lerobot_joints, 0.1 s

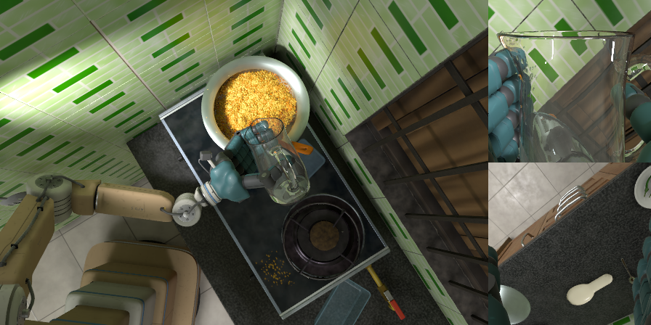R joints 56 16 60 18 -114 -81, 662 -241 269, 0 0 -100, 0 100 0, 156, tips 0 -96 181, 43 93 184, 14 93 184, -14 93 184, -43 93 184. L joints -14 34 99 -71 -43 -116, 493 625 266, 76 64 10, 37 -55 75, 93, tips 0 62 180, 43 -57 183, 14 -57 183, -14 -57 183, -43 -57 183. Torso joints 687. Camera 445 479 1369, -2 10 -100, 99 12 -1
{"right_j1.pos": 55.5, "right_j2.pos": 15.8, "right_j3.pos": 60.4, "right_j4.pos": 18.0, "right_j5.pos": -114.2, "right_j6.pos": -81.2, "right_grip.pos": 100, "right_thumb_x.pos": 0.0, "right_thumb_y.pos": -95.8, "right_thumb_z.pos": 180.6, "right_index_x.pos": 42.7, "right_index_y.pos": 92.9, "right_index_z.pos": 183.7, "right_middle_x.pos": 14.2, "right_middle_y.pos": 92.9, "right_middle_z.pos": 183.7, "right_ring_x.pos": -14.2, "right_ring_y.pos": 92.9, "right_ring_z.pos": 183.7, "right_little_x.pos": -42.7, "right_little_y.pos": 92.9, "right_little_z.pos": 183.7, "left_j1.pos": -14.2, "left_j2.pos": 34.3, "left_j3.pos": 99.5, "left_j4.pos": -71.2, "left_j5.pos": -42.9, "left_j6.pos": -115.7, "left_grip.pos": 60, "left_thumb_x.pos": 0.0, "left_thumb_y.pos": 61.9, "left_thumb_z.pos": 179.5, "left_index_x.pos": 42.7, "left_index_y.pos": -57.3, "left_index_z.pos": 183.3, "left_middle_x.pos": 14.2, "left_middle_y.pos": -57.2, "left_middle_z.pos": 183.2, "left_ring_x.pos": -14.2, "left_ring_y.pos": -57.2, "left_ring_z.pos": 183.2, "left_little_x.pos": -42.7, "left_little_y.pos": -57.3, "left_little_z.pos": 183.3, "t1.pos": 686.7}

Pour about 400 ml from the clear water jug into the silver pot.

{"right_j1.pos": 55.5, "right_j2.pos": 15.8, "right_j3.pos": 60.5, "right_j4.pos": 18.0, "right_j5.pos": -114.3, "right_j6.pos": -81.2, "right_grip.pos": 100, "right_thumb_x.pos": 0.0, "right_thumb_y.pos": -95.8, "right_thumb_z.pos": 180.6, "right_index_x.pos": 42.7, "right_index_y.pos": 92.8, "right_index_z.pos": 183.7, "right_middle_x.pos": 14.2, "right_middle_y.pos": 92.8, "right_middle_z.pos": 183.7, "right_ring_x.pos": -14.2, "right_ring_y.pos": 92.8, "right_ring_z.pos": 183.7, "right_little_x.pos": -42.7, "right_little_y.pos": 92.8, "right_little_z.pos": 183.7, "left_j1.pos": -14.3, "left_j2.pos": 34.5, "left_j3.pos": 100.1, "left_j4.pos": -69.9, "left_j5.pos": -43.2, "left_j6.pos": -115.5, "left_grip.pos": 50, "left_thumb_x.pos": 0.0, "left_thumb_y.pos": 38.7, "left_thumb_z.pos": 178.6, "left_index_x.pos": 42.7, "left_index_y.pos": -42.4, "left_index_z.pos": 182.3, "left_middle_x.pos": 14.2, "left_middle_y.pos": -44.0, "left_middle_z.pos": 182.6, "left_ring_x.pos": -14.2, "left_ring_y.pos": -42.3, "left_ring_z.pos": 182.3, "left_little_x.pos": -42.7, "left_little_y.pos": -42.5, "left_little_z.pos": 182.3, "t1.pos": 687.0}
